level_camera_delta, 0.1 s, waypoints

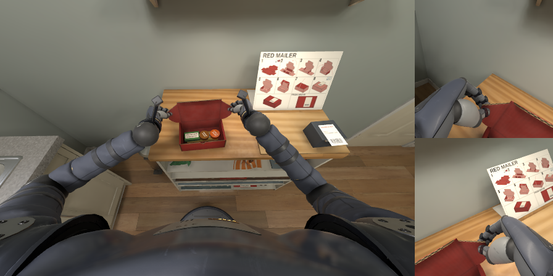R 104 455 452, -58 64 50, 65 0 76, 0, tips 14 44 123, 23 54 125, 7 57 126, -10 41 57, -21 40 52. L -169 455 423, 47 64 61, 79 0 -61, 0, tips 14 -43 123, 22 -53 125, 7 -55 126, -10 -43 56, -22 -42 51. Base. Head 0 57. Camera 1496, 0 84 54, 100 0 0

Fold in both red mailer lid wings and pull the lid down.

R494501493499504500500t508539475i496480489m497476485r500500500l500500500 L506502494500496500501t509461475i497520490m496525483r500500500l500500500 B500500500
